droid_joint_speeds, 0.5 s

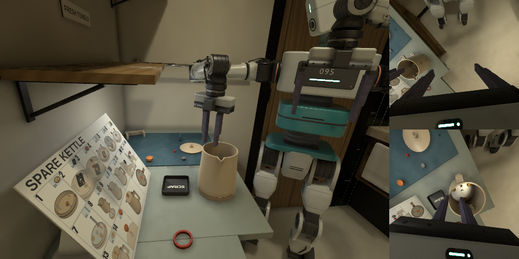R joints 81 63 -74 101 87 -100 46, 453 -348 989, -1 -2 -100, 14 99 -2, 33. L joints 110 3 -84 75 -72 101 -106, 439 -37 1137, 0 0 -100, 0 100 0, 128. Torso joints 400. Base. Camera 1043 -163 1261, -86 -36 -35, -40 91 5

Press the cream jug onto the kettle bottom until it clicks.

[-0.02, -0.15, 0.02, 0.02, 0.01, 0.03, -0.07, 0.12, 0.00, 0.00, 0.00, 0.00, 0.00, 0.00, 0.00, 0.00, 0.000, 0.000, 0.000, 0.000]
